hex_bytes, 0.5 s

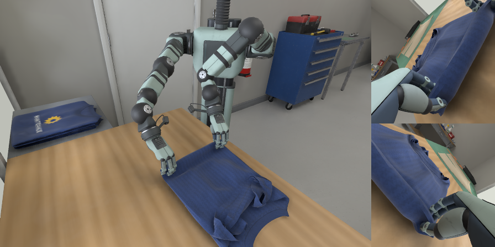R -57 479 494, 8 99 -8, 61 -11 -78, 11, tips 13 29 105, 18 55 105, 4 52 106, -11 41 103. L 121 477 622, 4 99 -12, -29 12 95, 6, tips 13 -29 106, 18 -50 107, 3 -46 106, -11 -41 103. Base. Camera 517, 0 52 85, 100 0 0

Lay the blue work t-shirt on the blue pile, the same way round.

80C83171484980A800FE582E94B74F7F47397AC7FF78D7D28038687FA7EF7C272079F7FA801FFF8286B37457E78D47A28048647C38077F27FE800800800
